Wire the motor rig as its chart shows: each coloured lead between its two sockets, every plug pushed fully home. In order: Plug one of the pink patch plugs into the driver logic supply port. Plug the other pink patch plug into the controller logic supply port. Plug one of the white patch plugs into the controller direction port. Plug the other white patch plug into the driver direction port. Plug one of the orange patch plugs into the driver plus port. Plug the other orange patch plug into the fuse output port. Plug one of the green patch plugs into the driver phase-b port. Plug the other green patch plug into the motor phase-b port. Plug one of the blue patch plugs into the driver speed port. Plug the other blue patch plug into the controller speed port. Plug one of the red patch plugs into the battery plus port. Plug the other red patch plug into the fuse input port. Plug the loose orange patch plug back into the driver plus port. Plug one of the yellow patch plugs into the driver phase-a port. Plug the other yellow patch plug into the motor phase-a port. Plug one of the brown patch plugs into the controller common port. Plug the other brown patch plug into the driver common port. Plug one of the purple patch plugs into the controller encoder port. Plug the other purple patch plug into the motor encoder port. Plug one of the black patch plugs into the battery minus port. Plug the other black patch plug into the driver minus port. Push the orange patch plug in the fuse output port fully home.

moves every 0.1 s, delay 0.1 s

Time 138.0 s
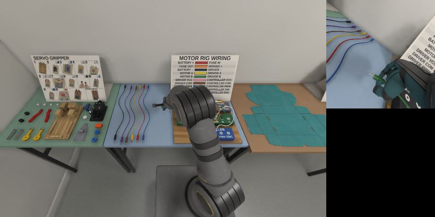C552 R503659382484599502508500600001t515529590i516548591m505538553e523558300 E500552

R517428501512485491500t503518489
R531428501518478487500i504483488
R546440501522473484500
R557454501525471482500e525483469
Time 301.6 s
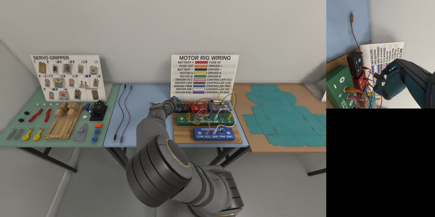C552 R525632360571570510500485599000t515532590i516551591m505538552e504554266 E500552

R484458473499523496500t502512494i502489494e535480512
R486454471498523496500t502514492i502487492e531485509
R489451468498521496500t502515491i502486491e528488506
R492450468498520496500t503517490i502484490e524490504
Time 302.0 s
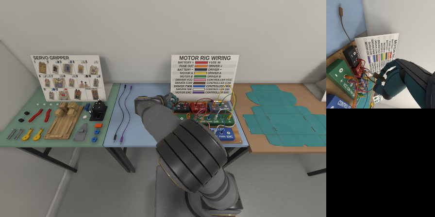C552 R520618350574567493522486596000t516533590i515550590m505538552e515548270 E500552

R494451468498519496500e522491502
R497454469498517497500i503485491e519493501
R499458472498515497500t502516490e516495500
R501464475498512497500e514496499
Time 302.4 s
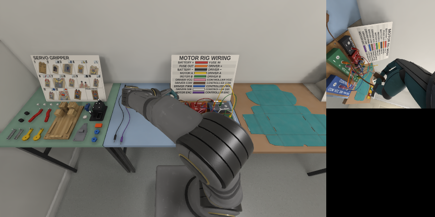C552 R518603340573565478539487591000t516533590i516551590m505538552e522545270 E500552

R501470480498510498500e510497500
R502478485499508498500
R502486490
Rt502512493i502488493
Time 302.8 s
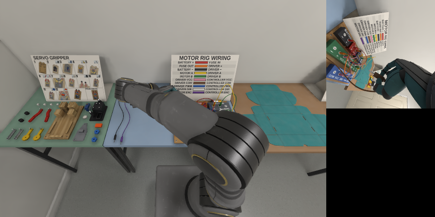C552 R518595334572563471547487587000t516533590i516551590m505538552e526544270 E500552

R501497498t501508496i501492496
Rt501506497i501493497
hold
Rt500507496
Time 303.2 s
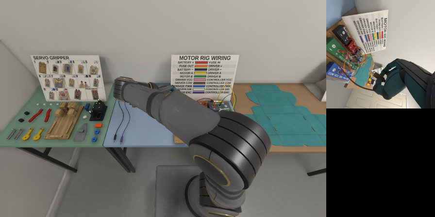C552 R518594333572563470548487587000t516532590i515551591m505538552e526544270 E500552

hold
hold
hold
hold
